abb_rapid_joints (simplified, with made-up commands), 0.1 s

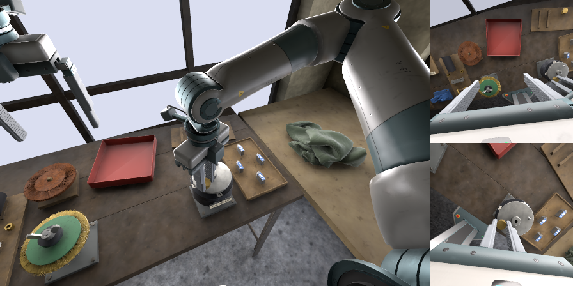R joints 105 28 -102 133 -83 78 -112, 414 -84 946, 0 0 -100, 58 -82 0, 26. L joints 110 42 -83 111 -68 103 -107, 519 199 1123, 0 0 -100, 0 -100 0, 128. Torso joints 661. Base. Camera 133 -23 1388, 67 -20 -72, -29 -96 0
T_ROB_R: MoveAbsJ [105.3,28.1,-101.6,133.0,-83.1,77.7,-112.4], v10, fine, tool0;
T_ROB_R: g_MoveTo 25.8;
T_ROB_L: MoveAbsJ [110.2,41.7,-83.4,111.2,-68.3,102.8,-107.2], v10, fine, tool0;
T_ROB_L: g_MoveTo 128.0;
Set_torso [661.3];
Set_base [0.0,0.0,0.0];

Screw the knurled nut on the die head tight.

T_ROB_R: MoveAbsJ [106.6,27.8,-103.3,133.0,-82.9,76.1,-72.5], v80, fine, tool0;
T_ROB_R: g_MoveTo 19.9;
T_ROB_L: MoveAbsJ [110.2,41.7,-83.4,111.2,-68.4,102.8,-107.3], v10, fine, tool0;
Set_base [0.1,0.0,0.0];
